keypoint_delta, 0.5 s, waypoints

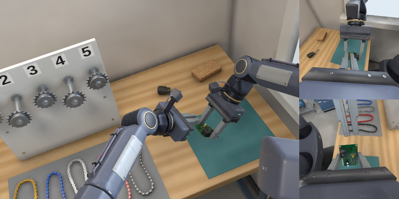R 68 858 599, -56 77 -31, -48 0 88, 54. L 25 789 587, 61 64 48, 54 11 -83, 6. Camera 1007, -10 75 65, 99 13 0

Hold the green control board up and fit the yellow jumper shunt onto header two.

R507503497482507534515508526 L500500500502500497497499504
